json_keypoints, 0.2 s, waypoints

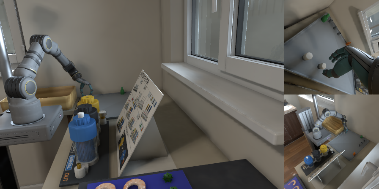R 291 381 55, -5 -20 -98, 97 -26 0, 36, tips 13 15 105, 18 64 105, 3 64 105. Base. Camera 484 -1009 449, 12 95 -29, 99 -14 -5
{"arm": {"points": [297.9, 404.8, 172.0, 264.1, 388.0, 54.7, 318.5, 373.4, 54.6], "thumb": [12.6, 14.9, 104.6], "index": [17.9, 63.8, 105.0], "middle": [3.3, 63.8, 105.2]}, "base": [0.0, 0.0, 0.000]}

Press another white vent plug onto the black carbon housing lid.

{"arm": {"points": [298.3, 404.6, 151.4, 264.4, 387.8, 34.1, 319.0, 373.2, 34.0], "thumb": [12.8, 15.4, 104.7], "index": [17.9, 63.9, 105.0], "middle": [3.4, 63.9, 105.2]}}
